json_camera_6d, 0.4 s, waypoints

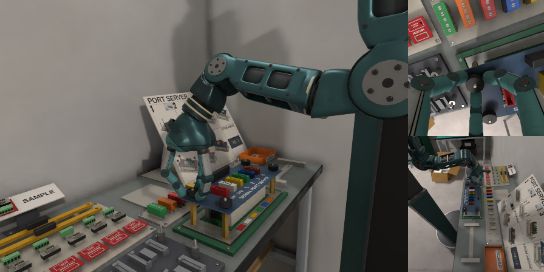R -22 112 548, 3 98 22, 100 -5 7, 26, tips 0 -23 152, 18 10 152, -18 10 152. Base. Camera 320, -3 -98 -22
{"arm": {"position": [-0.022, 0.112, 0.548], "rotation": [-0.082, -0.214, 0.973, 0.996, -0.050, 0.073], "gripper": 0.026, "thumb": [0.000, -0.023, 0.152], "index": [0.018, 0.010, 0.152], "middle": [-0.018, 0.010, 0.152]}, "base": [0.000, 0.000, 0.000]}

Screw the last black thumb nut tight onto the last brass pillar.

{"arm": {"position": [-0.023, 0.113, 0.549], "rotation": [-0.832, -0.100, 0.546, 0.554, -0.203, 0.807], "gripper": 0.023, "thumb": [0.000, -0.020, 0.153], "index": [0.017, 0.009, 0.153], "middle": [-0.016, 0.010, 0.153]}, "base": [0.000, 0.000, 0.000]}
